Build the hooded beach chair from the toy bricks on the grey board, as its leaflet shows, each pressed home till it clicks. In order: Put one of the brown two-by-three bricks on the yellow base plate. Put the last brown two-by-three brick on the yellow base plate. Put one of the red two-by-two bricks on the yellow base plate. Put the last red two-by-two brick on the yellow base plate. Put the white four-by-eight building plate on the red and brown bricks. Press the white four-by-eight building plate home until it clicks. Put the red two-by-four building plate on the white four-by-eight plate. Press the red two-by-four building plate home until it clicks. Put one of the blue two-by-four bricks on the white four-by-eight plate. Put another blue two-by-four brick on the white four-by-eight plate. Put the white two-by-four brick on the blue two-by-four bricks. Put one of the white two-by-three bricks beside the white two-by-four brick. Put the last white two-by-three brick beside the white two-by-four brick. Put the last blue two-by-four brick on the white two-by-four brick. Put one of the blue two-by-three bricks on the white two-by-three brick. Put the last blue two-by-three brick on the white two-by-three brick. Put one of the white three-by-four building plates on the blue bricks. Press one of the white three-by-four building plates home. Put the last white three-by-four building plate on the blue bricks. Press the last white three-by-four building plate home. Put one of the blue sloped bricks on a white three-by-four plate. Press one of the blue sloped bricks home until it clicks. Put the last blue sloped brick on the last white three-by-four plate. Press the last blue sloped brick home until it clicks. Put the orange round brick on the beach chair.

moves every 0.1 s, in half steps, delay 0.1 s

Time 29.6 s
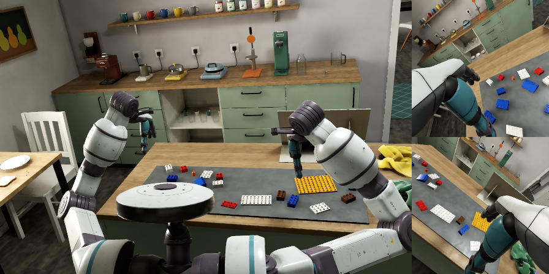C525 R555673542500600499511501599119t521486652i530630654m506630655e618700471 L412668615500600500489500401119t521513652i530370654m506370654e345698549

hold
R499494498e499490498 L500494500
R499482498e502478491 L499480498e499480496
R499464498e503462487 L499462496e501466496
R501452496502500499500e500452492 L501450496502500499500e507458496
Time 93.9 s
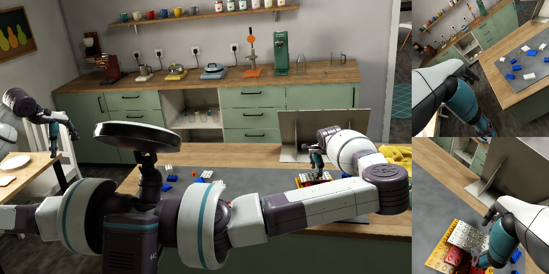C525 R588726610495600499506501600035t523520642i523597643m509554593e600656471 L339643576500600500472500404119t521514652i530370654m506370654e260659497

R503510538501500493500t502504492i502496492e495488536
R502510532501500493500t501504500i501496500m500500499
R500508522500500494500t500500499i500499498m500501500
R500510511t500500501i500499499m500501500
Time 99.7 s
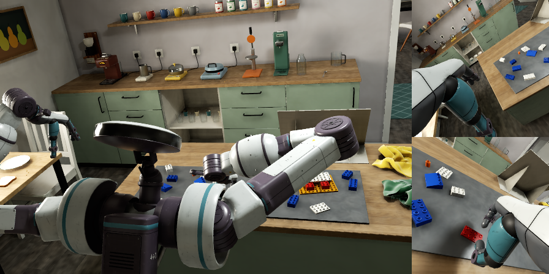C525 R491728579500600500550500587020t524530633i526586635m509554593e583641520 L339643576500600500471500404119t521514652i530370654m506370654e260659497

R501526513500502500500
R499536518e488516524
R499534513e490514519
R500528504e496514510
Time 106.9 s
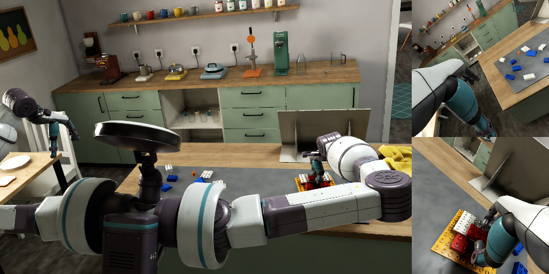C525 R588731603497600499504502600022t524529634i525587635m509555588e601660465 L339643577500600500471500404119t521514652i530370654m506370654e260659497

R500488500m500499504
R500482500
R501478502
R500480506
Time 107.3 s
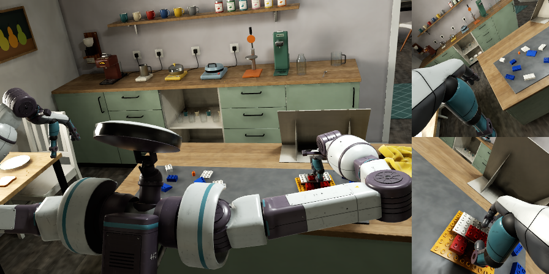C525 R589728603497600499504501600021t524529634i525587635m509554592e601660465 L340643577500600500471500404119t521514652i530370654m506370654e260659497

R500488515501500497500
R498498522
R496504523501500497500
R498504520501500497500
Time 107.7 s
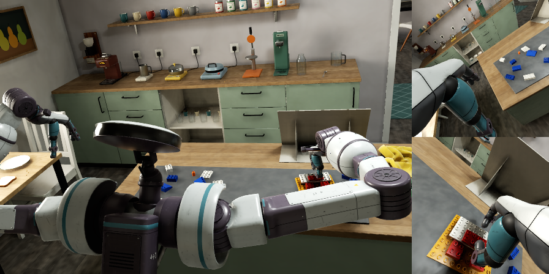C525 R589726606498600499504501600021t524529634i525587635m509554593e601659467 L339643576500600500471500404119t521514652i530370654m506370654e260659497

R501504513501500497500
R501506508
R499512503
R500514500
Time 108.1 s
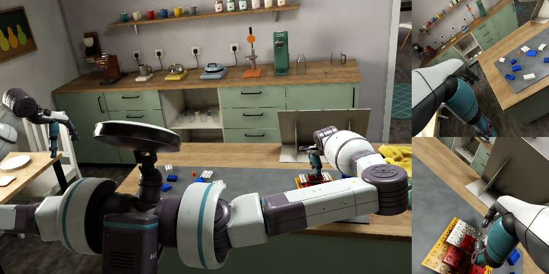C525 R588727610500600500504500600021t524529634i525587635m509554593e600659471 L339643576500600500471500404119t521514652i530370654m506370654e260659497

R500514500
R500514500
R500516500t500501500
R500520500
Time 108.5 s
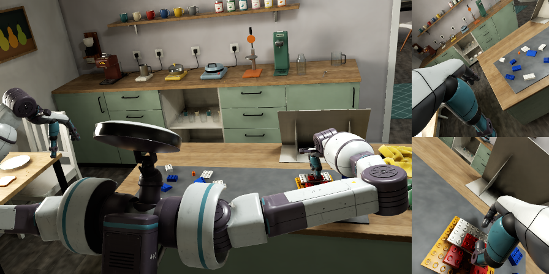C525 R588729610500600500504500600021t524530633i525587635m509554593e600659471 L339643576500600500471500404119t521514652i530370654m506370654e260659497

R501526502t501500501
R503530501
R503536501502500499500t502499502
R502536504t502499503e499502498
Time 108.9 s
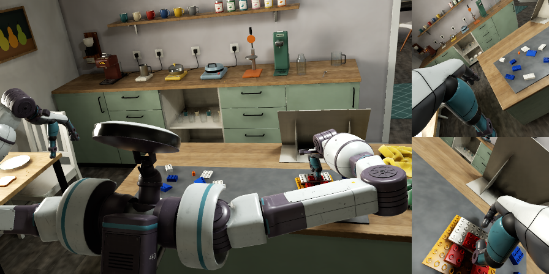C525 R588730609500600499504501600019t523531631i525587635m509554593e600660471 L339643576500600500471500404119t521514652i530370654m506370654e260659497

R502536504e500500500
Rt503498504
R503536503
Rt504497505
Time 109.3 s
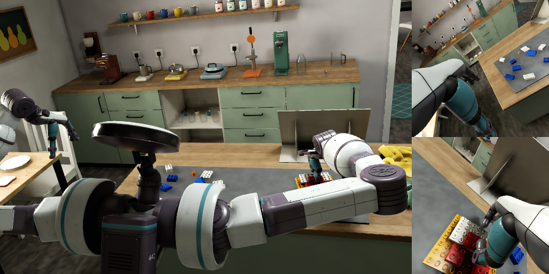C525 R588731609501600499504501600019t523531631i525587635m509554593e600659471 L339643576500600500471500404119t521514652i530370654m506370654e260658497

hold
R503528503
R503518503t504496506
R502506504503500501500
R501498502t504496505
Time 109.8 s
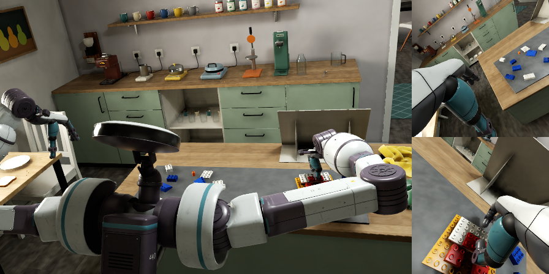C525 R588730609501600499504501600019t524531632i525587635m509554593e600659472 L339643576500600500472500404119t521514652i530370654m506370654e260659497

R500490500t504497504 L501500502
R499484498
R499478498t499501498
R499476498t497503496
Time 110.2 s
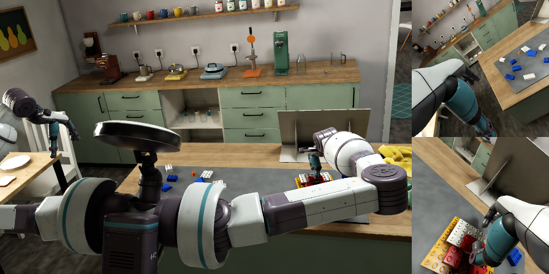C525 R588727610500600500504500600023t528527637i525587635m509554593e600658470 L339643577500600500472500404119t521514652i530370654m506370654e260659497

R500472500
R501470502
R501470502
R500474500
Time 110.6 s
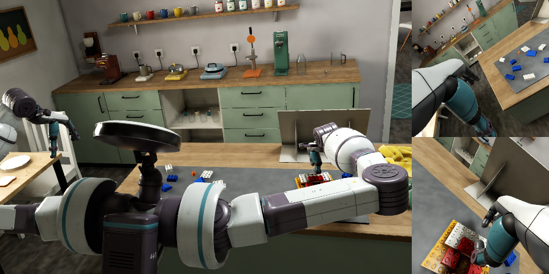C525 R588721610500600500504500600020t525530633i525587635m509554593e600657470 L339643577500600500471500404119t521514652i530370654m506370654e260659497

R500482500
hold
hold
hold
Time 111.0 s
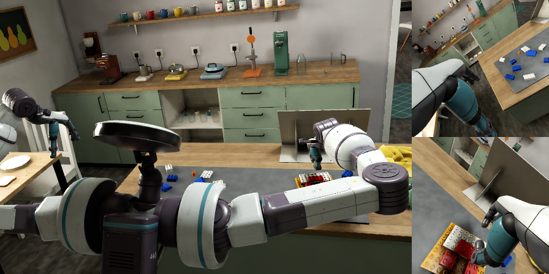C525 R588718610500600500504500600020t525530633i525587635m509554593e600657470 L339643576500600500471500404119t521514652i530370654m506370654e260658497

Ri500501502m500500501
Rt500495507i500508510m499501510
Rt499481517i501523518m498511534
Rt500470519i505534516m499545555
Rt501466511i505529507m501571547
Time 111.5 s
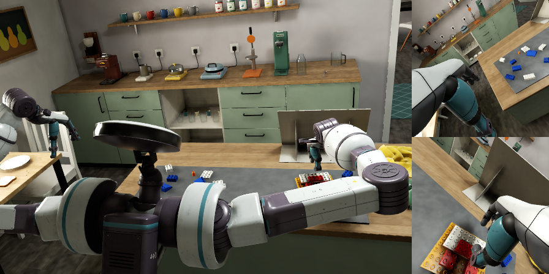C525 R588718610500600500504500600044t524518647i525605651m507559618e600657470 L339643576500600500471500404119t521514652i530370654m506370654e260658497

Rt499476502i507513501m502553524
Rt497489499i505507499m502529503
Rt497495498m501513499
Rt498498499
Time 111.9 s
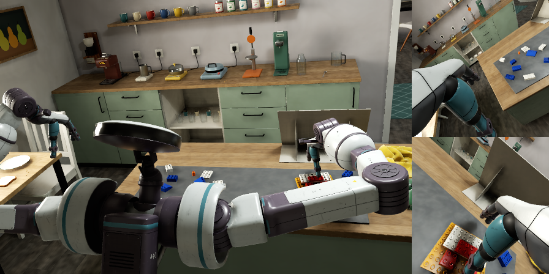C525 R588718610500600500504500600117t523488652i533628654m509623655e600657470 L339643577500600500471500404119t521514652i530370654m506370654e260658497

hold
hold
R500486500t500506501i500497500m500496500
R496470500t500509501i500494500m500492500e498486496
